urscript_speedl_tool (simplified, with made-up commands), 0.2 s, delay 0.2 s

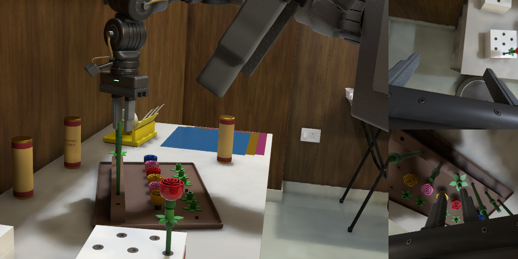R -151 277 1131, 0 100 0, -81 0 58, 24. L 34 42 385, -48 87 13, 27 0 96, 110. Base. Camera 451, 1 24 97, 100 -6 0

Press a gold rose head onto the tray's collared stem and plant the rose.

right: speedl(in_tool([0.024, -0.203, 0.059, 0.01, -0.02, -0.01]), a=5)
right: rq_move(139)
left: speedl(in_tool([0.000, 0.000, 0.000, 0.00, 0.00, 0.00]), a=5)
left: rq_move(0)
set_base([0.000, 0.000, 0.00])
